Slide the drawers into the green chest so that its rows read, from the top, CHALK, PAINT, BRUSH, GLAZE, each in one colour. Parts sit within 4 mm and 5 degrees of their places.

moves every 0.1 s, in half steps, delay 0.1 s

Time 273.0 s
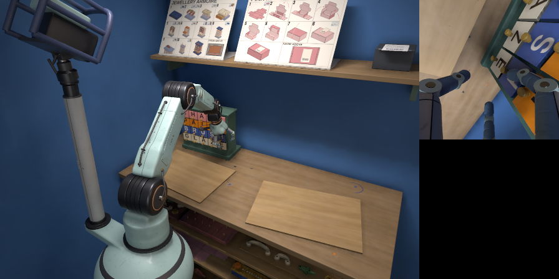C527 R508678587522593530556463574071t500456647i537522646m462522646e466577497

R434492402i500500501
R424488389i500499500
R423488388
R428490391
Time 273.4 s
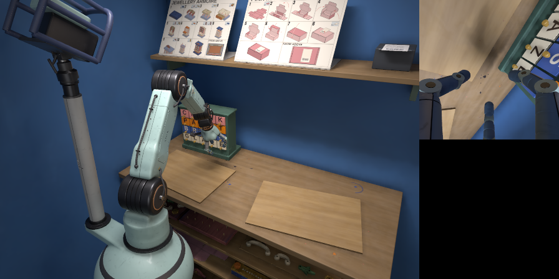C527 R494676566523593530556462574071t500456647i538522647m462522646e458561483

R433490401
R450494428
R469496454
R485500479
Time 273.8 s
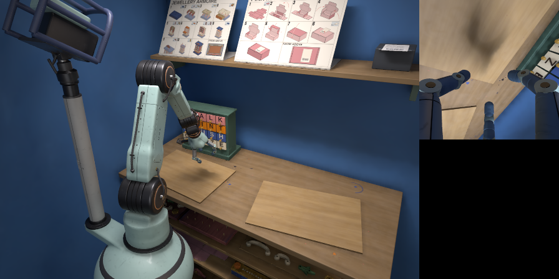C527 R482675548523593530556462574071t500456647i537522646m462522646e452553472

R495500494
hold
hold
hold
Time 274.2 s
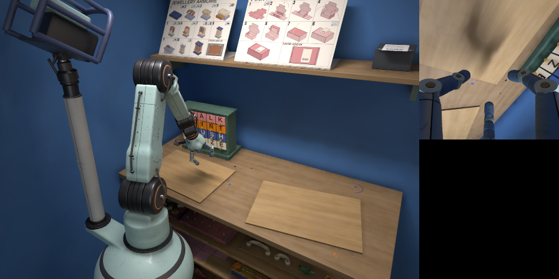C527 R481675546522593530556463574071t500456647i537522646m462522646e452553471

hold
hold
hold
hold
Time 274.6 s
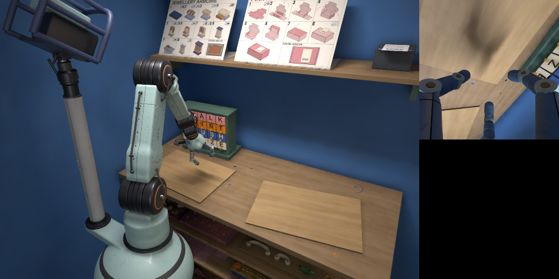C527 R481675546522593529556463574071t500456647i537522646m462522646e452553471

hold
hold
hold
hold
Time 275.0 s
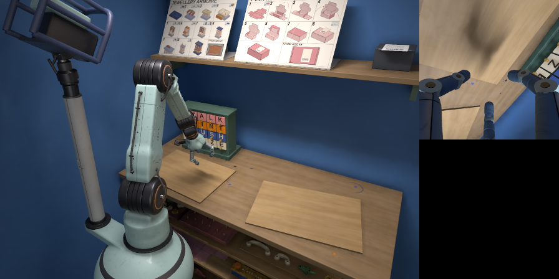C527 R481675546522593529556463574071t500456647i537522646m462522646e452553471

done
